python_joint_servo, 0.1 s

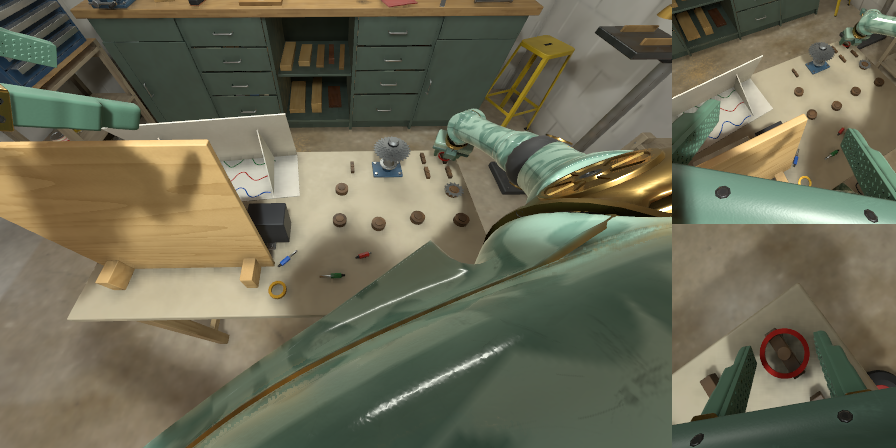R joints 30 57 -31 39 66 -50 -129, 411 -735 23, 26 -40 -88, -84 -54 -1, 53. L joints 94 40 -58 124 -114 80 -10, 401 21 506, 35 -71 -61, -93 -33 -15, 110. Torso joints 437. Base. Camera 93 -40 620, 43 -30 -85, -57 -82 0
right.servo_j([0.515, 0.993, -0.539, 0.687, 1.144, -0.871, -2.254])
right.gripper.move(0.053)
left.servo_j([1.643, 0.698, -1.016, 2.159, -1.984, 1.394, -0.172])
left.gripper.move(0.110)
torso.move(0.437)
base.move(0.000, 0.000, 0.000)

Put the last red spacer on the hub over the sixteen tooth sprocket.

right.servo_j([0.513, 0.994, -0.538, 0.690, 1.145, -0.872, -2.253])
right.gripper.move(0.035)
